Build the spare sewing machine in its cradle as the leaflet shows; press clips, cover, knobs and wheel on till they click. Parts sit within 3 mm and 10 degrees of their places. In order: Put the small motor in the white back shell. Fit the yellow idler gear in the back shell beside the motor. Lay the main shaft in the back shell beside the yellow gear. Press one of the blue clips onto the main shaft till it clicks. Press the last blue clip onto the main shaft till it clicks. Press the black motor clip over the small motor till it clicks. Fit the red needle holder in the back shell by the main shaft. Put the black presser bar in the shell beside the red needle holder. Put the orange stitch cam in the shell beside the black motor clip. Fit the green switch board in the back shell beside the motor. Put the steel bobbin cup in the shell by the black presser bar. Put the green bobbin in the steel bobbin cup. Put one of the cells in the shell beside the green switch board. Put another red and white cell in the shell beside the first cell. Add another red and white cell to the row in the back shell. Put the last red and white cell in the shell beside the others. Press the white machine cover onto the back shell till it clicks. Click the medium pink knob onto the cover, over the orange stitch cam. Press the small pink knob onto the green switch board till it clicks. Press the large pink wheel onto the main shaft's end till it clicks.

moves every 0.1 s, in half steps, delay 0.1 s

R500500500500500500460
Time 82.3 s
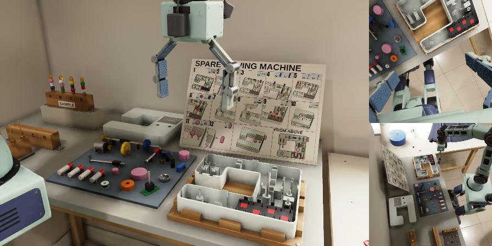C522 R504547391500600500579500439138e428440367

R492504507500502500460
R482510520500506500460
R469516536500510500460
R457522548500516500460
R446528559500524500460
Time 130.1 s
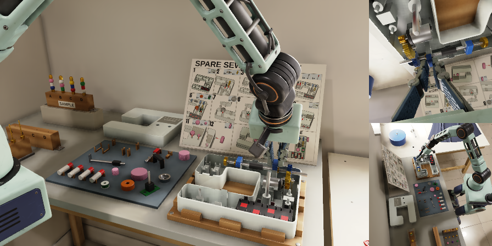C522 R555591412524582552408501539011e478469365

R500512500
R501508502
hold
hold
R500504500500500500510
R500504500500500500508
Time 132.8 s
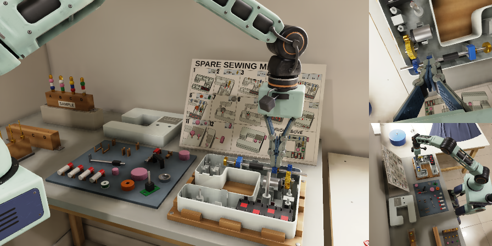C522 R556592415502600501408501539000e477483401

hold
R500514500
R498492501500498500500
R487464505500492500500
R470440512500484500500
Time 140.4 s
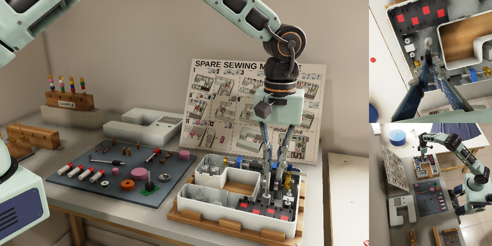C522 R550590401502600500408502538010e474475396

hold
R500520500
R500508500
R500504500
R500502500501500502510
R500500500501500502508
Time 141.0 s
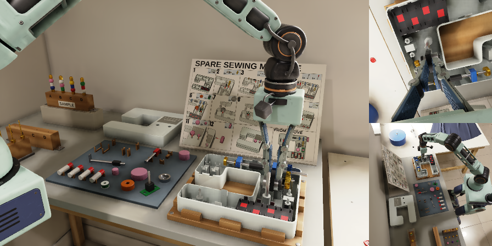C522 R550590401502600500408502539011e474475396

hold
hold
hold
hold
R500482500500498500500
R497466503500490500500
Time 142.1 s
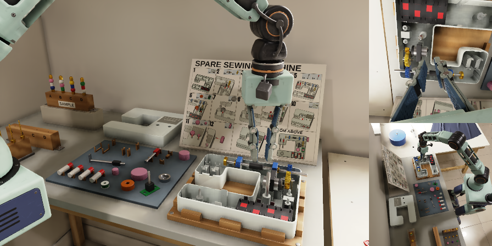C522 R541582409501600501400501491019e466466394

R445502544499424503500
R445504544501424502500
R446506543501424502500
R448506543501424502500
R448508543501424502500
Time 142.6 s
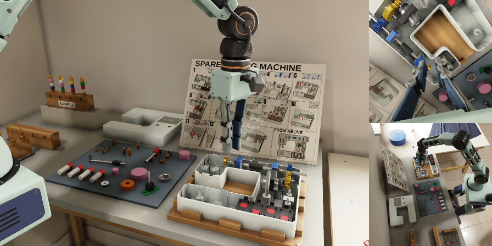C522 R526583421499600501432500427019e460461393

R448506543501424502500
R448506541501424502500
R449508540500426500500
R448510543500426500500
R446510543501424502500e497498497
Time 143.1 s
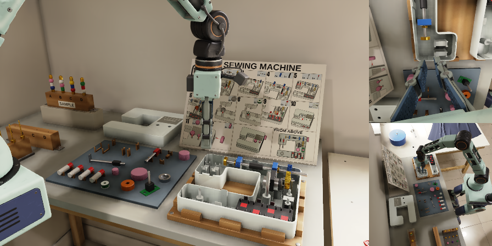C522 R512585433498600500498500400019e457458393

R446510543501424502500e497498497
R445508544500426500500e495498504
R440510548500424500500e493500509
R436512550501424502500
R435514552501426502500
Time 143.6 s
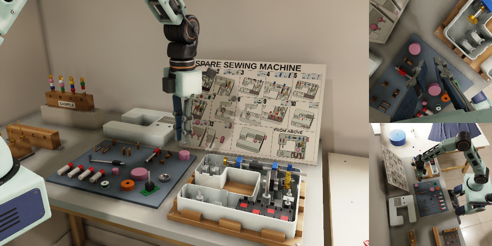C522 R495587446498600499565500424019e455459395

R430518557502430499500
R432520556502438499500
R445520544501462502500
R460518534501484502500
R479512517
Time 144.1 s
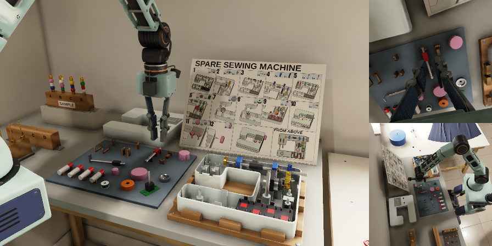C522 R479593459498600499592501461019e454461402

hold
hold
hold
R500516500
R500534500
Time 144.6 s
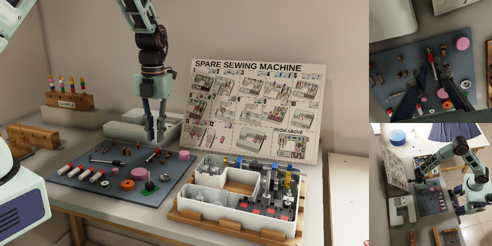C522 R479594459498600499592501461019e454462403

R499538498
R500530500
R500520500
R500512500
R500506500
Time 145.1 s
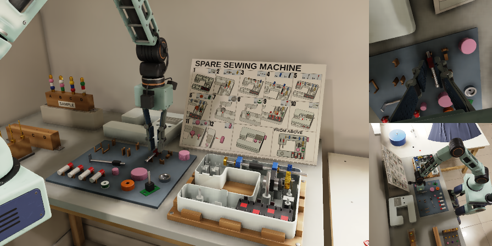C522 R479602459498600499592501461019e456466406

hold
R500502500
R500500500500498500488
R500500500
R500500500500500500500
hold
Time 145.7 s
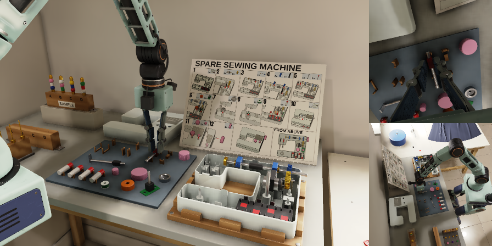C522 R479602459498600499592501462011e456466406

hold
hold
hold
hold
R500486500
R503470497
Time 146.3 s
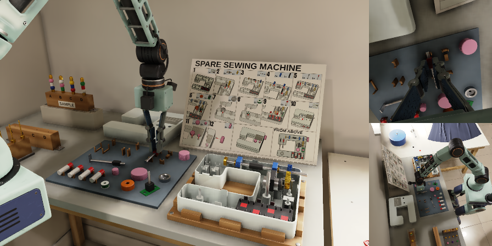C522 R478602459498600499592501462011e456465406

R514456486
R530450473
R550452454
R568462438
R577472430
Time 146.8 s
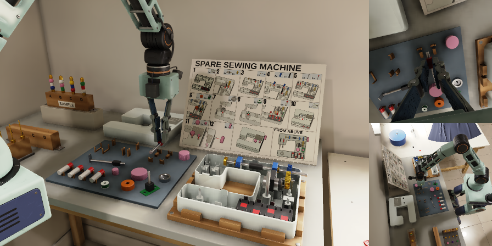C522 R487590451498600499592501462011e456459395

R578480427
R576486428
R578488427
R575492429
R570496433e529508465
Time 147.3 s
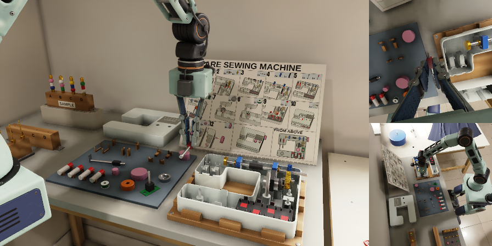C522 R508585431498600499592502462011e462458383

R556502447
R541506462
R519504484
R505500496
R500500500
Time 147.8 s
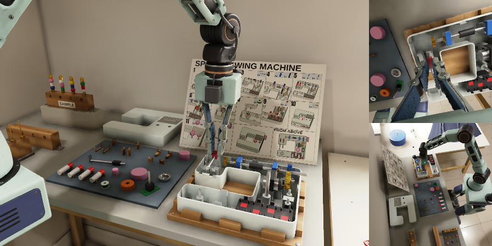C522 R519586420498600499592502462011e466460379

hold
R500502500498500501500
R501514502485500506500
R502528504474502511500
R502532506474500511500
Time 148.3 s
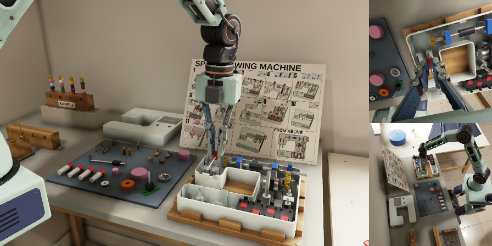C522 R520589421493599489592502461011e470465385

R502524504479500506500
R502512504488500503500
R502504504499500498500
R500504500515500494500
R498506494529500491500
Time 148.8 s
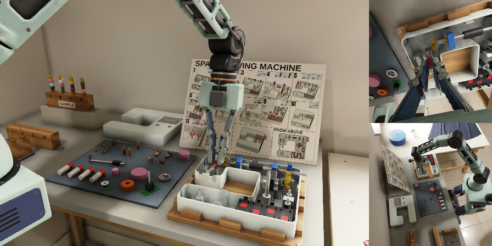C522 R520592422491598481592501461011e472469389

R497508493528500489500
R496508495520500492500
R499506498509500496500
R500502500
hold
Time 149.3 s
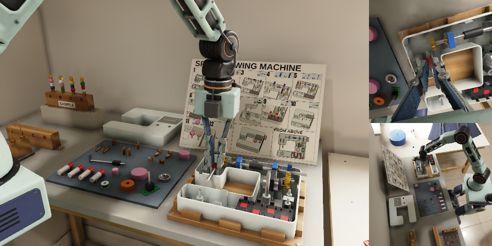C522 R519594420499600499592501461011e470463381

hold
R500500500500500500510
R500500500500500500505
hold
hold
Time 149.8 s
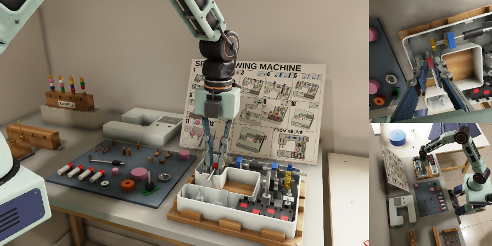C522 R519594420499600499592501461019e470463381

hold
hold
R500484500
R496468502501502502500
R479458506500516500500
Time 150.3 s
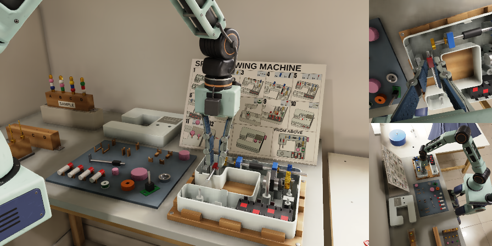C522 R519591421498600499592502460016e468462380

R459460515500534500500
R433472525500548500500
R415490530500558500508
R408502533500560500500
R408506533501562502500
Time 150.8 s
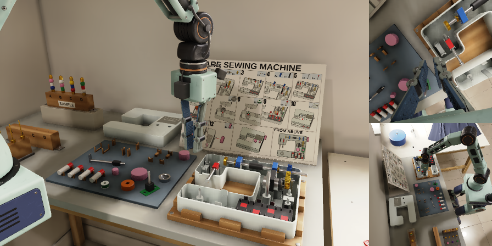C522 R500585428499600500565501424023e454453385

R409510535501564502500
R409512535501564502500
R407514536500562500500
R409514535500560500500
R410516534501556502500
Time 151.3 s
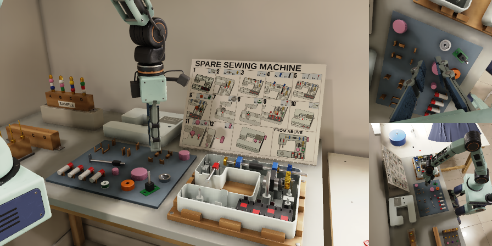C522 R475588437499600501511501401024e441450392

R412518534501552502500
R414520533501544502500
R421522530501536502500
R438520523500522500500
R457518516500510500500
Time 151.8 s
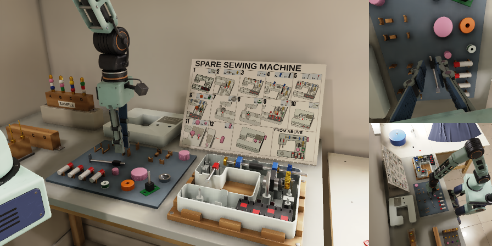C522 R453594446500600501474501403024e431451400

R477510507
hold
hold
hold
R501518502
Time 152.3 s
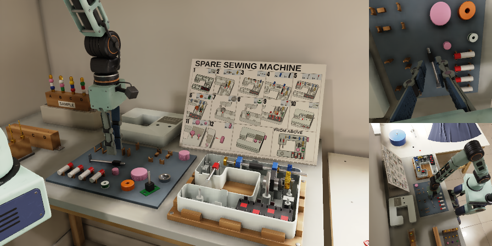C522 R450595447499600501473501404024e430451401

R501534502
R500538500
R500530500
R500520500
R500512500
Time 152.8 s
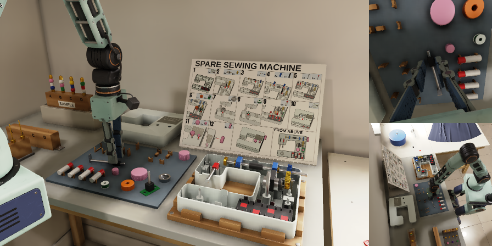C522 R450603447499600501473501404024e433456407

R500506500
hold
hold
R500500500500500500476
hold
hold
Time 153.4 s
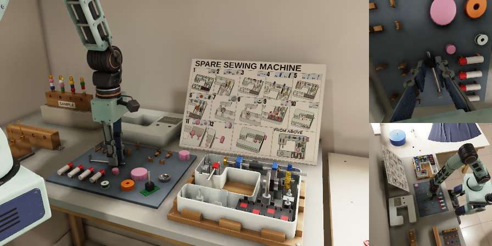C522 R450604447499600501473501404012e433456408

hold
hold
hold
hold
hold
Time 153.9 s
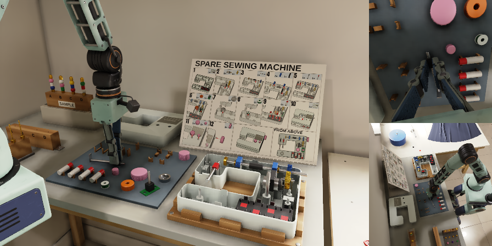C522 R450604447499600501473501404010e433456408

R500486500500498500500
R504472498500496500500
R520458492498482501500
R541452485498466501500
R566456475501450502500
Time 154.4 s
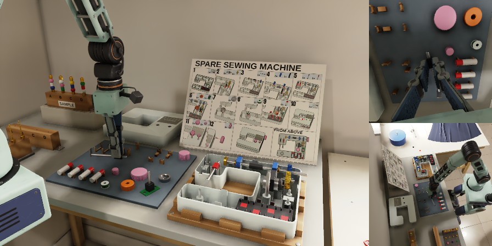C522 R455595445499600501487500401010e433452401

R585464470501436502500e551490449
R596472465500430500500e555498454
R599478462499428498500
R597482463499428498500
R598484464500428500500
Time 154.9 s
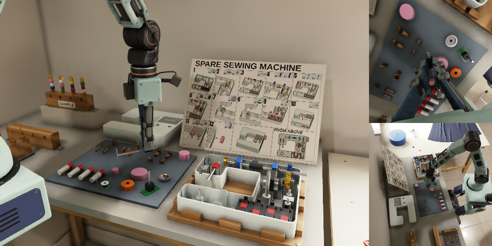C522 R483587435498600500556501417010e447451389

R598486464500430500500
R597488463499434498500
R593490464499440498500
R588494466499450498500
R571500473499470498500
